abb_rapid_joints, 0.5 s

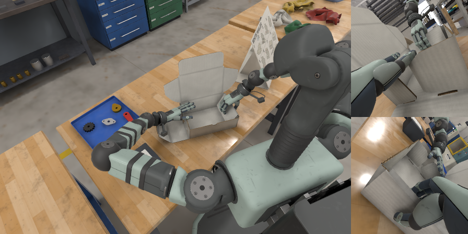R joints 131 40 33 113 10 -25 -92, 444 -114 46, 1 7 -100, 14 99 7, 29, tips 13 18 104, 17 59 105, 3 60 104, -11 59 102. L joints 101 52 52 99 -4 -35 -86, 482 102 31, -10 -54 -84, -36 80 -47, 42, tips 59 -73 73, 28 -123 78, 5 -132 82, -19 -124 79. Torso joints 617. Base. Camera -117 311 814, 62 -17 -76, -34 -94 -7
T_ROB_R: MoveAbsJ [130.6,39.7,32.9,113.3,9.6,-24.7,-92.2], vmax, fine, tool0;
T_ROB_R: g_MoveTo 29.1;
T_ROB_R: Set_thumb [12.9,18.0,104.3];
T_ROB_R: Set_index [17.1,59.4,104.6];
T_ROB_R: Set_middle [3.2,60.0,103.6];
T_ROB_R: Set_ring [-11.0,59.2,101.6];
T_ROB_L: MoveAbsJ [101.0,52.5,52.1,98.6,-3.8,-35.0,-85.9], vmax, fine, tool0;
T_ROB_L: g_MoveTo 42.1;
T_ROB_L: Set_thumb [58.9,-72.6,73.2];
T_ROB_L: Set_index [28.5,-122.7,78.4];
T_ROB_L: Set_middle [5.0,-132.0,82.0];
T_ROB_L: Set_ring [-19.3,-123.8,79.1];
Set_torso [616.9];
Set_base [0.0,0.0,0.0];

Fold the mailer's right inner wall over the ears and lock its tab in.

T_ROB_R: MoveAbsJ [129.9,39.8,33.0,113.0,9.0,-24.7,-92.2], vmax, fine, tool0;
T_ROB_R: g_MoveTo 35.9;
T_ROB_R: Set_thumb [13.7,14.2,103.7];
T_ROB_R: Set_index [17.1,63.3,104.5];
T_ROB_R: Set_middle [3.1,62.0,103.7];
T_ROB_R: Set_ring [-11.0,63.3,101.7];
T_ROB_L: MoveAbsJ [99.6,51.7,51.8,97.5,-3.4,-35.5,-84.9], vmax, fine, tool0;
T_ROB_L: g_MoveTo 42.3;
T_ROB_L: Set_thumb [57.8,-72.6,74.2];
T_ROB_L: Set_index [28.5,-122.6,78.7];
T_ROB_L: Set_middle [5.1,-132.2,82.0];
T_ROB_L: Set_ring [-21.8,-119.1,82.9];
Set_base [-0.1,0.0,0.0];
